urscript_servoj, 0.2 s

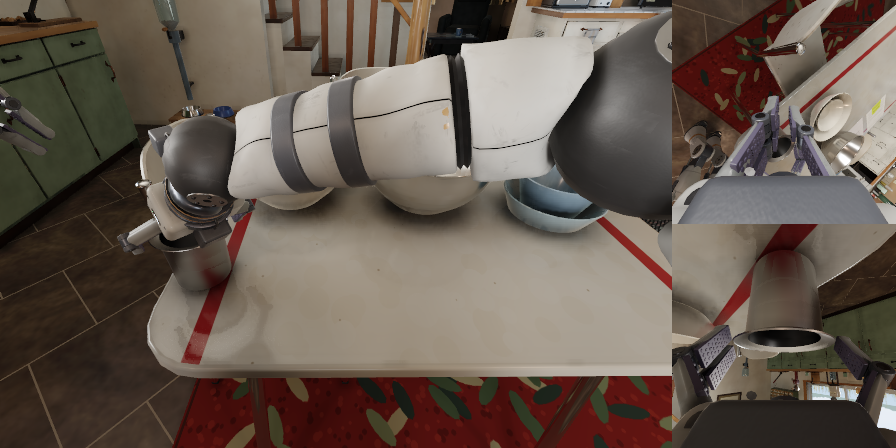R joints 137 -11 71 76 77 40 58, 505 232 86, 51 51 -70, -70 71 0, 120. L joints 148 61 79 64 -69 -86 67, 538 420 202, 41 -27 -87, 78 -39 49, 12. Torso joints 353. Camera 164 5 360, 79 4 -61, 6 -100 0
servoj([2.3902, -0.1940, 1.2313, 1.3283, 1.3521, 0.7064, 1.0093]) # right
rq_move(1) # right
servoj([2.5806, 1.0691, 1.3741, 1.1114, -1.2090, -1.5008, 1.1746]) # left
rq_move(229) # left
set_torso([0.353])

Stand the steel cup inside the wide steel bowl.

servoj([2.3880, -0.1956, 1.2284, 1.3293, 1.3441, 0.7033, 1.0171]) # right
servoj([2.5799, 1.0688, 1.3742, 1.1102, -1.2082, -1.5008, 1.1737]) # left
